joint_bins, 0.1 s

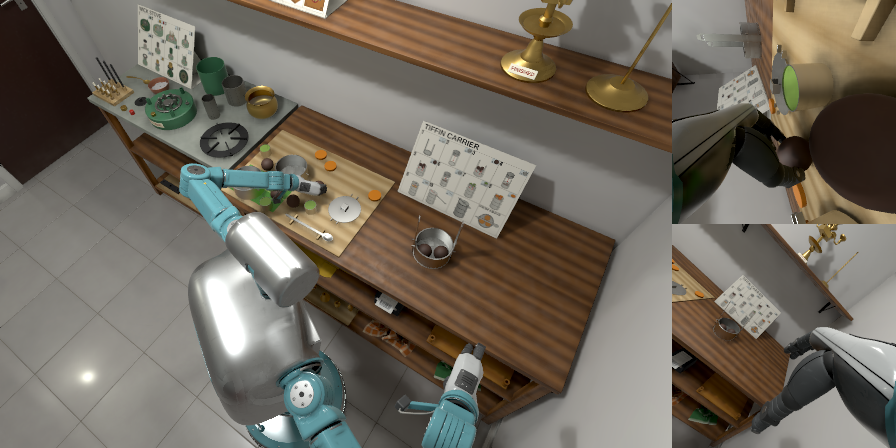R joints 116 88 -50 113 113 -87 7, 381 -360 417, 23 13 -97, 84 48 26, 96, tips 15 -12 123, 21 106 124, 4 106 125. L joints 105 108 -123 115 38 -10 -21, 433 529 45, 55 50 -67, -67 74 0, 27, tips 15 -15 125, 15 -72 126, 6 -44 74. Torso joints 254. Base. Camera 95 -452 1296, 21 52 -83, 90 -44 -5

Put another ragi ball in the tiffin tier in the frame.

128 128 128 128 128 128 128 255 128 128 128 128 128 128 128 128 128 128 128 128 128 128 128 128 32 128 128 128 128 128 128 128 128 128 128 128 128 128
